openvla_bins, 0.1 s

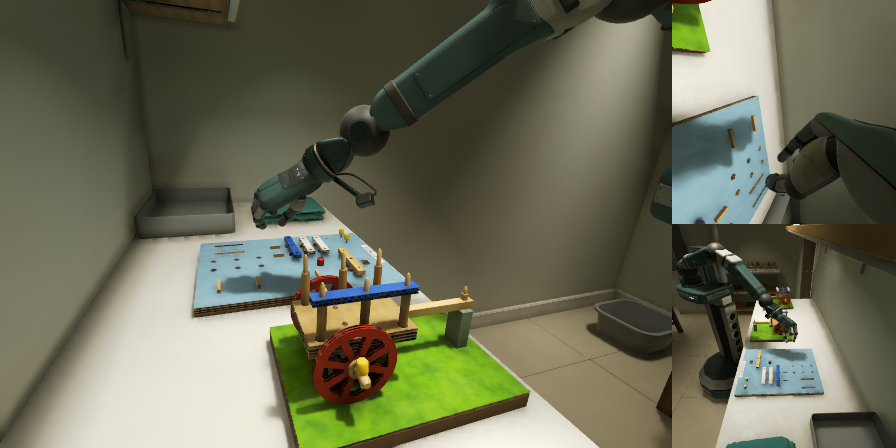R -116 -3 615, -31 52 79, -88 15 -45, 11, tips 15 28 125, 15 65 125, 6 43 74. Base. Camera 326, 5 -95 -30

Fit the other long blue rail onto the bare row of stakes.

129 129 146 129 132 129 29 128 128 128 128 128 128 128 128 128 128 128 128
